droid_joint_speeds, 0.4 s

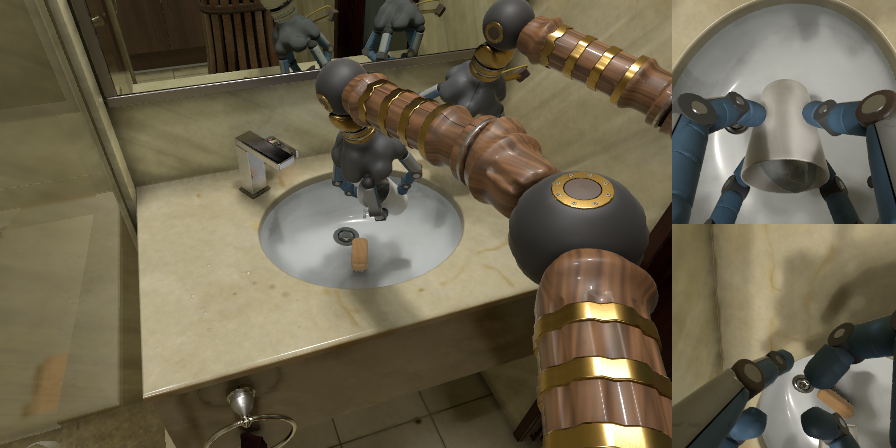R joints 21 87 -79 46 72 -79 -116, 1000 -230 905, 31 0 -95, -73 64 -24, 15, tips 0 0 179, 34 0 132, 0 34 132, -34 0 132. L joints -38 94 102 56 -76 -81 45, 907 -34 869, 14 -37 -92, -44 -85 28, 64, tips 0 37 178, 36 0 178, 1 -46 179, -49 1 179. Torso joints 188. Camera 254 288 1472, 68 -23 -70, -31 -95 2

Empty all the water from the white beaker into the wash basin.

[0.00, 0.00, 0.00, 0.00, 0.00, 0.00, 0.00, 0.92, 0.000, 0.000, 0.000, 0.000, 0.000, 0.000, 0.000, 0.000, 0.000, 0.000, 0.000, 0.000, 0.01, 0.05, 0.22, 0.32, 0.38, 0.01, -0.44, 0.75, 0.000, 0.000, 0.000, 0.000, 0.000, 0.000, 0.000, 0.000, 0.000, 0.000, 0.000, 0.000, 0.003]
